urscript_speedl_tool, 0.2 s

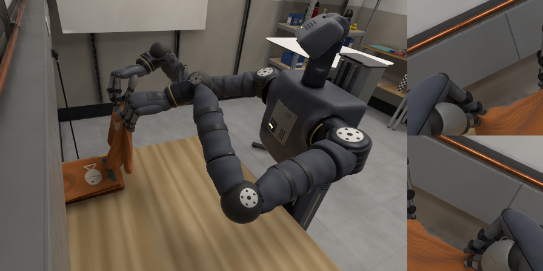R -227 384 726, -18 88 -44, -78 -40 -48, 0, tips 15 38 126, 22 51 126, 5 53 127, -12 47 122, -27 49 109. L -168 383 615, -48 87 10, 83 41 39, 0, tips 11 -49 123, 23 -56 127, 2 -50 126, -12 -46 122, -28 -49 109. Base. Camera 637, 6 55 83, 99 -11 0

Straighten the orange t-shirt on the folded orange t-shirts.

speedl(in_tool([-0.003, 0.002, 0.000, -0.33, -0.01, -0.10]), a=5) # right
rq_move(255) # right
set_thumb([0.000, 0.000, 0.000]) # right
set_index([0.000, 0.000, 0.000]) # right
set_middle([0.000, 0.000, 0.000]) # right
set_ring([0.000, 0.000, 0.000]) # right
set_little([0.000, 0.000, 0.000]) # right
speedl(in_tool([0.000, 0.003, 0.004, 0.32, -0.03, 0.11]), a=5) # left
rq_move(255) # left
set_thumb([0.000, 0.000, 0.000]) # left
set_index([0.000, 0.000, 0.000]) # left
set_middle([0.000, 0.000, 0.000]) # left
set_ring([0.000, 0.000, 0.000]) # left
set_little([0.000, 0.000, 0.000]) # left
set_base([0.000, 0.000, 0.00])
